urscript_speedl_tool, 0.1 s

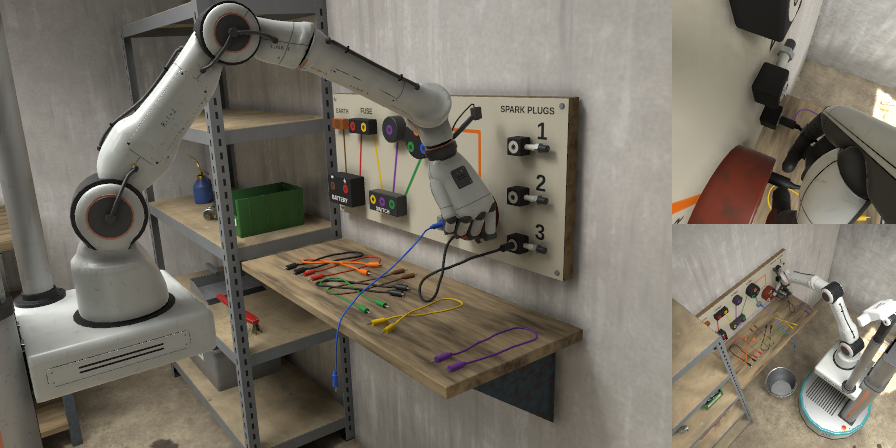R 261 375 1268, 4 82 57, 44 50 -75, 12, tips 23 43 154, 25 88 157, 9 63 93, -14 60 81, -32 58 74. Base. Camera 1315, -2 26 97, 100 7 0

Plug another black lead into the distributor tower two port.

speedl(in_tool([-0.038, -0.015, -0.075, 0.00, 0.00, 0.00]), a=5)
rq_move(223)
set_thumb([0.006, 0.010, 0.000])
set_index([0.000, 0.000, 0.000])
set_middle([0.000, -0.001, 0.048])
set_ring([0.000, 0.000, 0.000])
set_little([0.010, -0.012, 0.050])
set_base([0.000, 0.000, 0.00])
